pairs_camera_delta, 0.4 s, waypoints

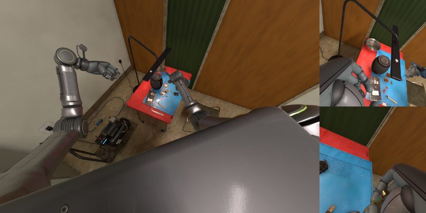R 178 -158 950, -3 52 85, 76 -55 36, 0, tips 22 43 128, 23 65 130, 8 54 74, -12 51 67, -26 50 60. L -252 -174 649, 74 57 35, -7 59 -81, 10, tips 21 -36 128, 21 -76 130, 7 -52 88, -12 -48 79, -25 -47 71. Camera 804, 0 -52 -85

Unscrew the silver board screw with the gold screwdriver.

R: position x=+2 y=-1 z=-1 rotation rx=-0.6 ry=+19.8 rz=+29.7 grip=+1 thumb thumb_x=+1 thumb_y=+9 thumb_z=-4 index index_x=+1 index_y=-8 index_z=-5 middle middle_x=+0 middle_y=-1 middle_z=+1 ring ring_x=+0 ring_y=+0 ring_z=+0 little little_x=+0 little_y=+0 little_z=+0 | L: position x=-1 y=+1 z=+0 rotation rx=-0.1 ry=+0.0 rz=-0.5 grip=+1 thumb thumb_x=+0 thumb_y=+0 thumb_z=+0 index index_x=+0 index_y=+0 index_z=+0 middle middle_x=+0 middle_y=+0 middle_z=-1 ring ring_x=+0 ring_y=-1 ring_z=-1 little little_x=+0 little_y=+0 little_z=+0
